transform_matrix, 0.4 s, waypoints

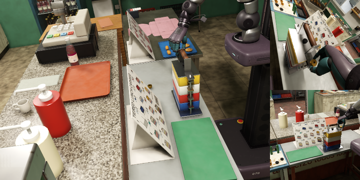R 441 74 252, 0 0 -100, 74 67 0, 18, tips 14 22 125, 16 66 125, 6 45 69, -10 42 62, -21 41 56. Base. Camera 688 1254 872, 1 -83 -56, -99 7 -13
matrix: -0.669 0.743 -0.001 0.441 0.743 0.669 0.002 0.074 0.003 0.001 -1.000 0.252; gripper: 0.018; thumb: 0.014 0.022 0.125; index: 0.016 0.066 0.125; middle: 0.006 0.045 0.069; ring: -0.010 0.042 0.062; little: -0.021 0.041 0.056
base: 0.000 0.000 0.000

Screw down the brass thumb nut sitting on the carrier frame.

matrix: -0.667 0.745 -0.001 0.441 0.745 0.667 0.003 0.074 0.003 0.001 -1.000 0.252; gripper: 0.007; thumb: -0.003 0.031 0.124; index: 0.031 0.058 0.124
